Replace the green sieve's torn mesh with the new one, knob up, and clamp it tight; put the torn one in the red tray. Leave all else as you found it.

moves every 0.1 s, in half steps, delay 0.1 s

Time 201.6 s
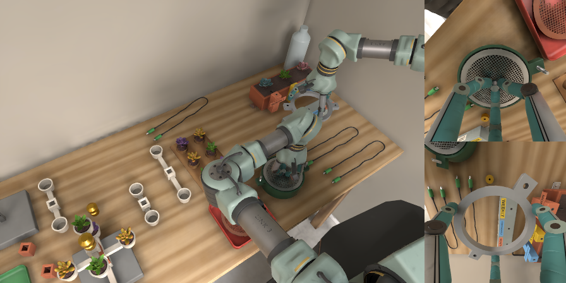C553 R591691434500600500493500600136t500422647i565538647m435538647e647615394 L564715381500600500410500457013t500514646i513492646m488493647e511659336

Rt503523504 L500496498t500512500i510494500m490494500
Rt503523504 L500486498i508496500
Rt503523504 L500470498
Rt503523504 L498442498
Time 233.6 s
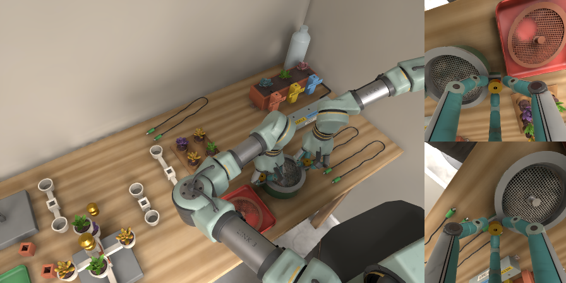C553 R584711388500600500426500567031t500477646i520512647m479511647e646617395 L545711374500600500435500424031t500524646i520489646m480488647e495657324

hold
Rt500503500i496498500m504498500 L502496500500502500500t500497500i497502500m504503499
R500498498502502500500t500504500m505498500 L502496500500504500500t500496500i496502500m505503499
R502498498502506500500i496498500m505498500 L500498498500506500500t500496500
R502498498500508500500t500504500i496497500m505497500 L500498498500508500500t500496500i496502500m504502500
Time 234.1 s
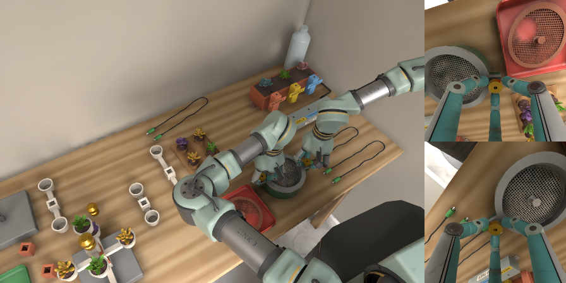C553 R584711389500600500426500567026t500479646i518510647m482510647e646617395 L545711374500600500434500425026t500521646i518490646m482490646e496657325

R502496498500516500500t500504500i496497500m501499500 L500498498500514500500t500496500i496502500m499500500
R502496498500524500500t500501500i498499499m502499499 L502498498500524500500t500501500i499501500m500501500
R502498498500544500500t500504498i492496496m508495496 L502498498500544500500t500496498i494504497m507504497
R502498498500566500500t500508496i487494493m513492493 L502498498500566500500t500492496i489507494m513507494
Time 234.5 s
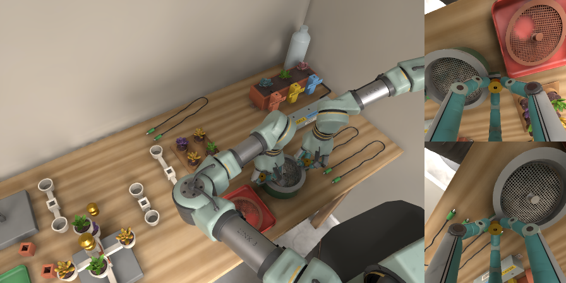C553 R584711389500600500432500573022t500481647i517509648m483510647e646617395 L545711374500600500429500430023t500519647i516490647m483490647e495656325

R500498498500594500500 L500498498500594500500t500492497i492507495m511505495
R500498498500614500500e500512502 L502496498500614500500t500492496i491508494m511505494
R502498498500626500500i488496494m511492494 L502496498500626500500m510505495
R502496498500630502500 L502496498500630498500
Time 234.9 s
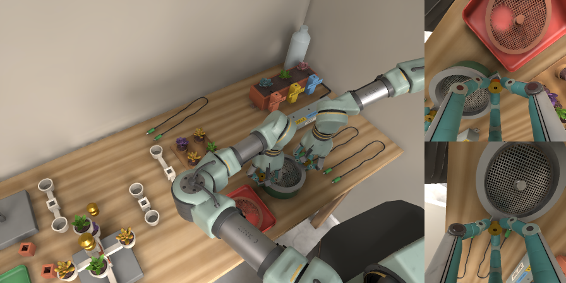C553 R584711389500600500475500597020t500482646i516508646m485510647e646619395 L545711374500600500404500473020t500518646i515490646m485491646e495652325

R500496498500632502500 L502496498500632498500i491507495
R500496498500632502500 L502496498500632500500
R500498498500632500500 L502496498502632500500
R500498498500632500500t500508496i487496494m513491493 L502496498502632500500
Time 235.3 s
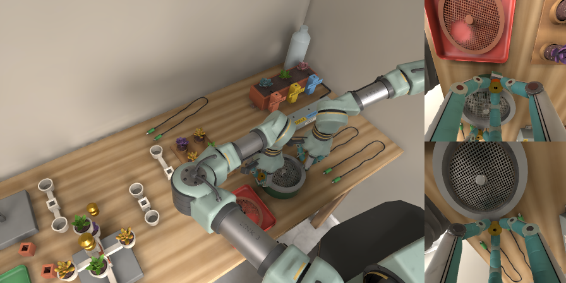C553 R584711389500600500551500586020t500482646i516508646m485509647e647622396 L545711374500600500413500549020t500519646i515491646m485491646e494645326

R500498498500632500500 L502496498500632500500
R500496498500632500500t500509496i486496493m514490492 L502496498500632500500
R502496500500632502500t500509496i484494492m516489491 L504496499500632500500
R502496500502632502500t500510495i483494491m517489490 L504496499500632500500
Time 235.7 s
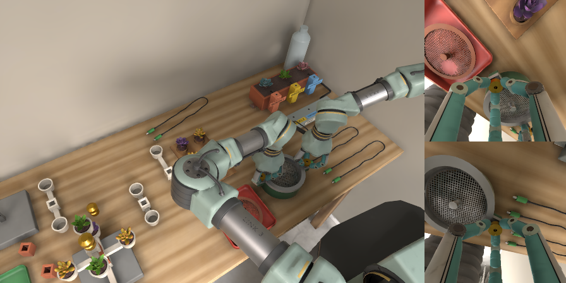C553 R584712389500600500597500524019t500483646i515508646m484510647e649626396 L545712374500600500474500597020t500519646i515491646m485492646e495639327

R502498498502632500500 L504496497500632500500t500490496i489509494m511506494
R500496498500632500500m516489490 L502496498500632500500t500489496i487510493m512507494
R500496498500632500500 L502496498500632498500t500488495i486511491m513508492
R500496498500632502500 L502496498500632498500
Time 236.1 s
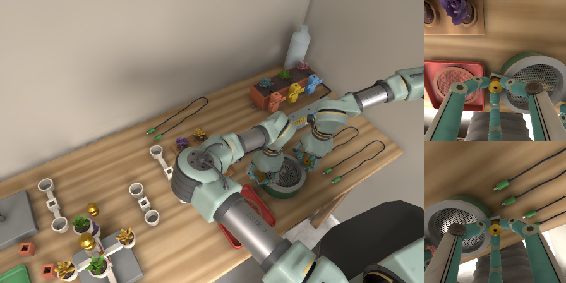C553 R584712389500600500585500447019t500483645i515509646m485510647e650630397 L545712374500600500551500586020t500518646i515491646m486491646e496634328

R500496498502632502500 L502496498500632500500m513509492
R500496498500632502500 L502496498502632500500
R500496498500632500500 L504496497502632500500
R502496498500632500500e502526500 L504496497500632500500e505488503
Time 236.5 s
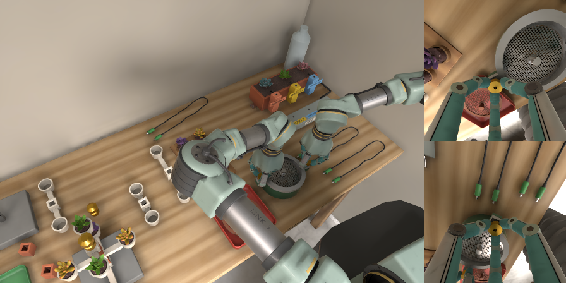C553 R585712389500600500522500402019t500483645i515508646m485509646e652635397 L545712374500600500597500524019t500518646i515491646m486491646e497629328

R501496496500632500500 L502496498500632500500
R501496496500632500500 L502496500500634500500
R499498496500632500500 L502496500500632500500t500491496i489510493m511507494
R499496496502632500500i483496492 L502496498500632500500t500492496i491509494m509506495
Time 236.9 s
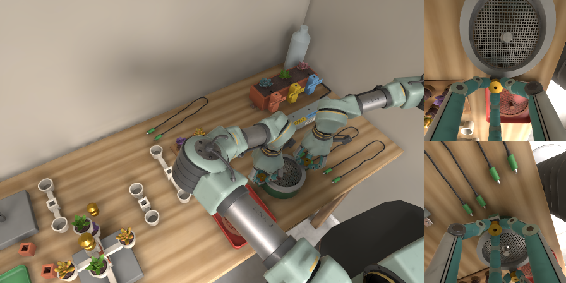C553 R585712389500600500446500416019t500482645i515508646m485509646e653640398 L545712374500600500585500447019t500518646i515491646m486491646e497626329

R501496496502632500500 L502496498500632500500t500491496i489510494m511507494
R502496498502626500500 L502498498500626500500t500489495i487511492m513508493
R502498498500588502500 L500498498500588500500t500492496i492508495m509506495
R502498498500546502500 L500496498500546500500
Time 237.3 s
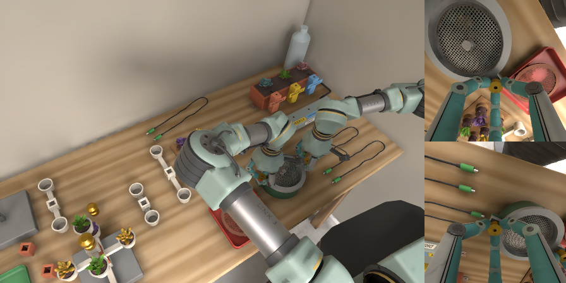C553 R585712389501600500402501480019t500482645i515509646m484509646e654646397 L545712374500600500522500403019t500519646i515491646m485491646e499623329

hold
L500496498500502500500
hold
hold
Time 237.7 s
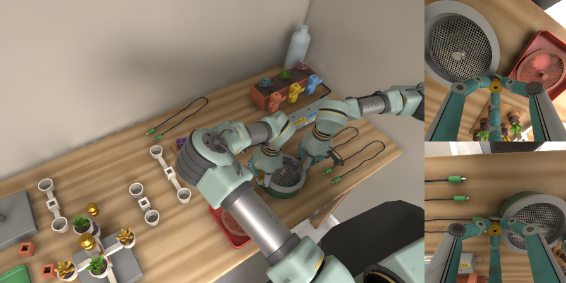C553 R585712389500600501400500500019t500483645i514509646m484509646e654648397 L545712374500600500502500400020t500519646i515491646m485492646e499622329

L501496496
R502496498500496500500t500505498i492497496m509495496 L501496496500496500500t500496498i495504497m504503498
R502496498500492498500t500499500i500499500m501500500 L501496496500492500500t500501500i499500500m500501500
R502496500500476498500t500498500i501501500m499501500 L501496496500474500500t500502500i501499500m499499500
R500496500500452500500t500497500i502501500m498501500 L501496496500452500500t500503500i502499500m498499500
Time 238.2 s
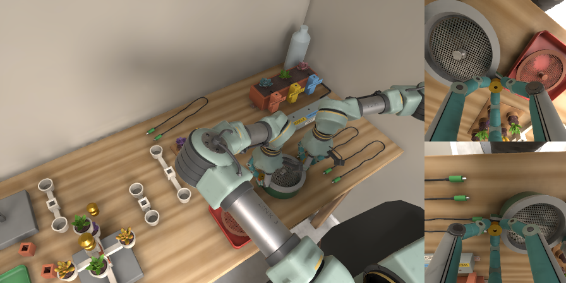C553 R585712389500600500400500498020t500482646i515509646m483509647e654648397 L545712374500600500505500400021t500520646i516491646m485491646e499622329

R500496500500422500500t500497500i502501500m498501500 L501498496500422500500i502499500m498499500
R500496498500394500500 L504498497500396500500t500501500
R502496498500378500500t500499500i502501500m498501500 L504498497500378500500
R502498498500370500500t500499500i503501500 L502498498500370500500i502499500m498499500
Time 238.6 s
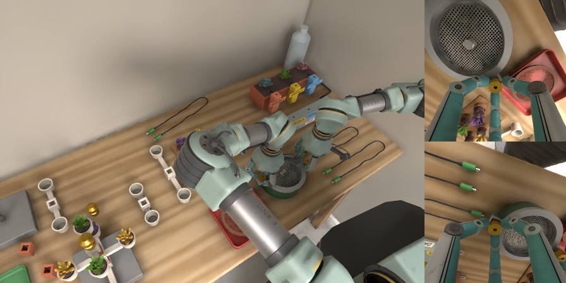C553 R585711389500600500409500459026t500478646i517511646m481510647e654644397 L545711373500600500543500410026t500522646i518490646m483490646e498624329

R502498498500366500500t500499501m499501500 L500498498500366500500
R500498498500366500500 L500498498500366500500
R500496498500366498500t500499501 L502498498500366500500t500501500m499500500
R502496498500366498500t500499500 L502498498500366502500i501499500m499500500
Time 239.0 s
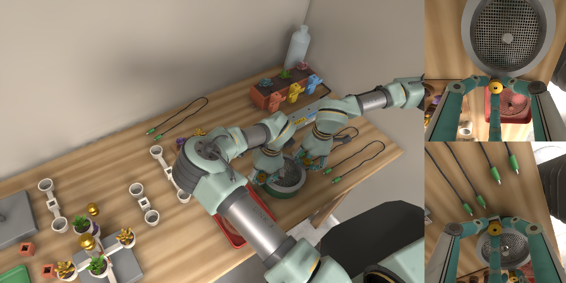C553 R585712389500600500466500406030t500477646i520511646m480511647e653639398 L545712373501600500595499468029t500522646i520489646m481489646e497628328

R502496498500366500500i501500500 L502498498500366502500m499499500
R502498498500366500500 L502498498500366500500
R502498500500366500500 L502496498500366500500m499499500
R502498498500366500500 L502496498500366500500
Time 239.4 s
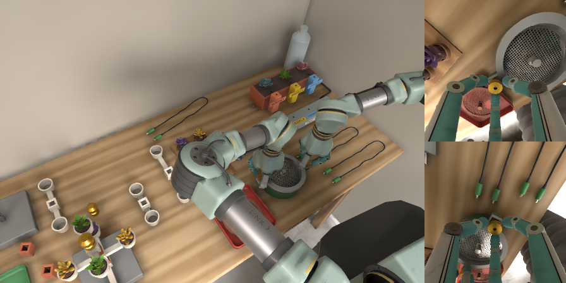C553 R585711389500600500544500410031t500476646i520512646m480511647e652633397 L545712374500600500589500546031t500523646i521488646m480488646e496632328

R500496498500366500500 L500496498500366500500
R500496498498366500500 L502498498500366500500
R502496498500366500500 L502498498500366500500
R502498500500366500500 L502498498500368500500
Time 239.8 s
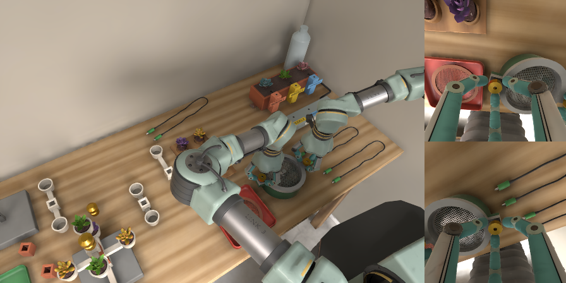C553 R584711389500600500595500470031t500476646i521512646m480511647e650628397 L545711373500600500528500596031t500523646i521488646m480488646e495637327

R502498498500366500500 L502498498500368500500
R502498498500366500500 L502498498500366500500
R502496498500366500500 L502498498500366500500
R502498498500366500500 L500498498500366500500
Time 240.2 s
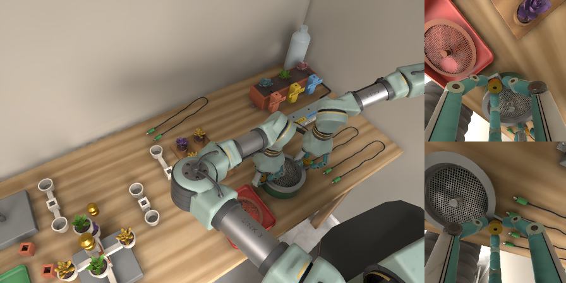C553 R584711389500600500588500548031t500476646i521512646m480511647e649625396 L546711373500600500451500587031t500523646i521488646m480488646e494642326

R502498498500366500500 L502498498500366500500
R500498498500366500500 L502498498500366500500
R502496498500366500500 L502498498500366500500
R502498498500366498500 L502498498500366500500
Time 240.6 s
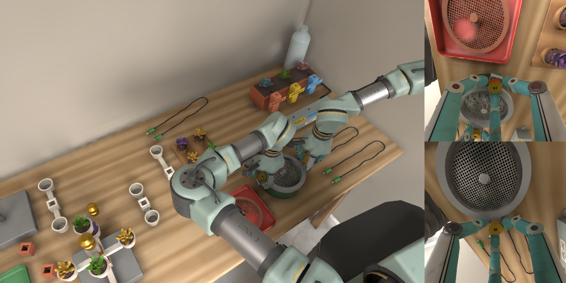C553 R585711389500600500526500597031t500476646i521512646m480511647e647621396 L545711373500600501403500524031t500523646i521488646m480488646e494648325

R502496500500366498500 L502496498500366500500
R502498500500366500500 L502496498500368500500
R500498498498390500500 L502498498500392500500
R502498498498434500500 L502498498500434500500
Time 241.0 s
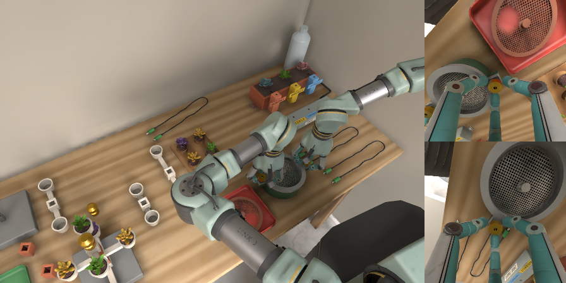C553 R585711389500600500448500585031t500476646i521512646m480511647e646618395 L545711373500600501416500446031t500523646i521488646m480488646e495655325

R502498498500474500500
L502498498500494500500
hold
hold
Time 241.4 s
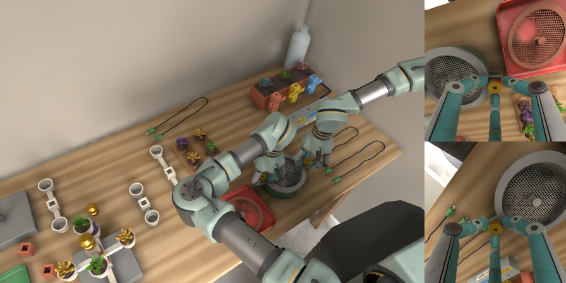C553 R585712389500600500425500566031t500476646i521512646m480511647e646618395 L545711373500600500435500424031t500523646i521488646m480488646e495658324

Rt500505500i496498500m505497499 L502498498500502500500t500497500i496502500m503502500
R500496498500502500500
R500496498500504500500i496498500m505498500 L500496500500506500500t500497500
R500498498500508500500t500505500i496498500m504498500 L500496500500508500500t500497500i496502500m503502500
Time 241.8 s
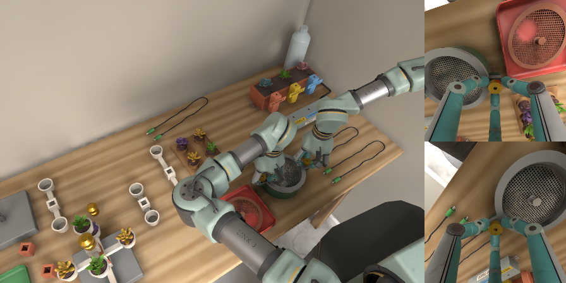C553 R585711389500600500426500567024t500480646i518510646m483509646e646618395 L546712373500600500434500425026t500521646i518490646m482489646e495658324

R502498498500516500500t500501500i496498500m500501500 L500496498500516500500t500497500i496502500m503502500
R502498498500526500500t500502499i497499499m504498498 L502498498500524500500t500497501i499500500m503502501
R502498498500544500500t500506497i491495496m510494495 L502498498500544500500t500501500i498501499m501501500
R502498500500564500500t500509495i488494493m513492493 L500498498500566500500t500496498i493506496m507504496
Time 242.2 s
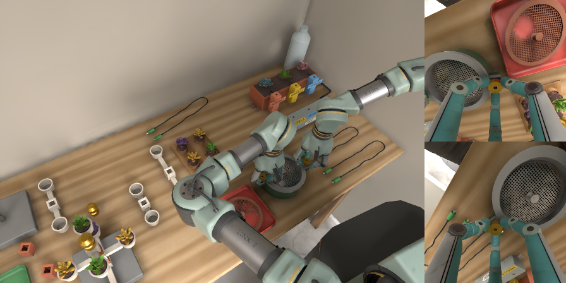C553 R584711389500600500434500575022t500481647i517509647m483510647e646618395 L545711373500600500426500432023t500519647i516489647m483490647e495657324

R502498500500592500500t500508496e500508502 L500498498500592500500t500491495i487510492m513507492
R502498498502614500500i488496494m512492494 L500498498500614500500t500487494i484512491m516508491
R502496498502626500500t500508497i487496494 L502496498500626500500
R502496498502630500500t500510496i485496493m513491493 L502496500500632500500t500489495
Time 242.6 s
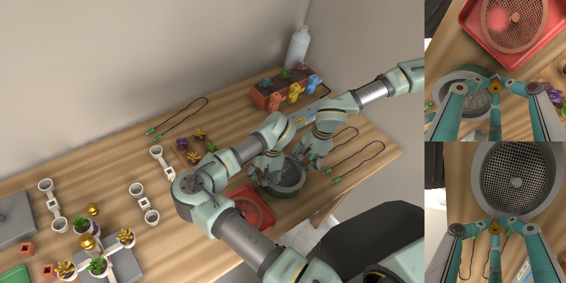C553 R584712389500600500483500599020t500482646i516507646m485509646e646619395 L545712373500600500402500482020t500518646i515490646m485491646e495653325

R502498498500632500500t500508496i487497494m512491493 L502496500500632500500i486511492
R502498500500632500500t500508497i488497495m511492494 L502496500502632500500
R502496500500632500500 L502496498502632500500m515507492
R502496500502632500500 L502496498502632500500
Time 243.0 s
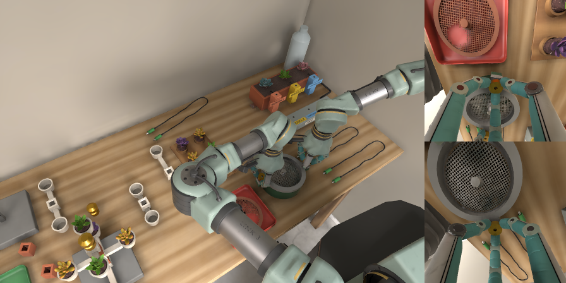C553 R584712389501600500558500581019t500483646i516508646m484509646e647622396 L545712374500600500418500558020t500518646i515491646m485492646e494646326

R502498498502632500500 L504496497500632500500
R502498498502632500500 L504496497500632500500
R502498498500632502500t500509496i487496494m513491493 L504496497500634500500
R502498498500632502500t500507497i488497495m512491494 L504496497500634500500
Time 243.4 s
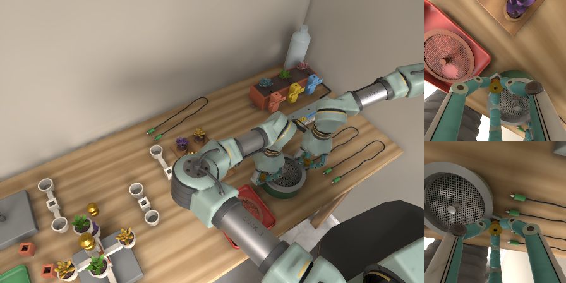C553 R584712389501600500599499515019t500483646i516508646m484509647e649625396 L545712373500600500484500599020t500518646i515491646m485492646e495640327

R502498498502632500500 L504496497500634500500
R502498498502632500500 L502496498500632500500
R502498498500632500500t500508496i486496493m514490492 L502496498500632500500
R499498496500632500500t500509495i485495492m515489491 L502496498502632500500
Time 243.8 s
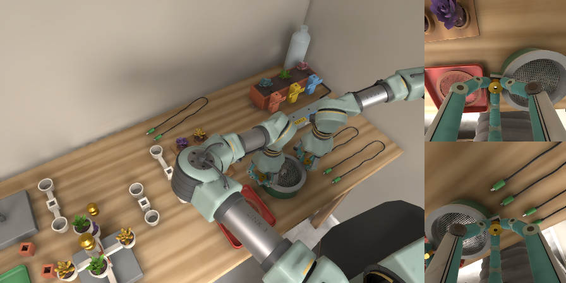C553 R585712389500600500580500440020t500483646i516509646m484509647e650629397 L546712373500600500560500580020t500518646i515491646m485491646e496634328

R499498496500632500500t500511495i483494491m517488490 L502496498500632500500
R499498496500632500500 L502496498500632500500
R500496498502632500500 L502496498500632500500
R500496498500632500500 L502496498500634498500
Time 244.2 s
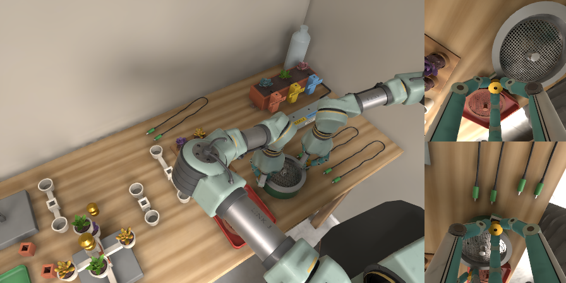C553 R585712389500600500513500401019t500483646i516509646m484509646e652634397 L546712373500600500599500513020t500518646i515491646m485491646e497629328

R500498498502632500500e500526500 L502496498500634498500
R499498496500632500500 L502496498500634500500
R499498496502632500500 L502496498500632500500i486512491m514508492
R499498496500632500500 L500498498500632500500
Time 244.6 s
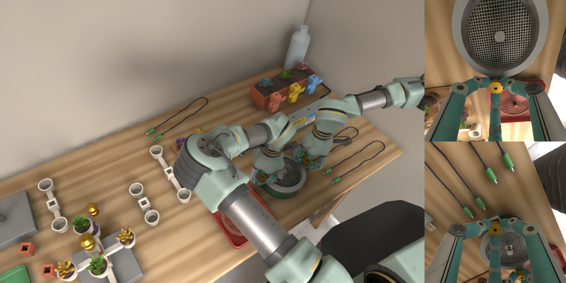C553 R585712389500600500438500421019t500483646i515509646m484508646e653639398 L546712373500600500578500438020t500518646i515491646m485491646e498625329

R500498498500632500500 L500496498500632500500
R500498498500624502500i484495492m516490491 L500498498500626500500
R502498498500588500500t500507497i489498495m512493494 L500496498500588500500
L500496498500546500500
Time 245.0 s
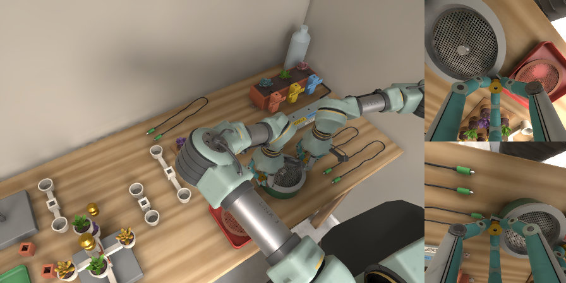C553 R585712389500600500401500486019t500483646i515509646m484508646e654645397 L546712373500600500512500401020t500518646i516492646m485492646e499622330

Rm512492494
hold
hold
R502498498500494500500t500505497i491498496m510494495 L501496496500492500500t500491496i489508494m510506495
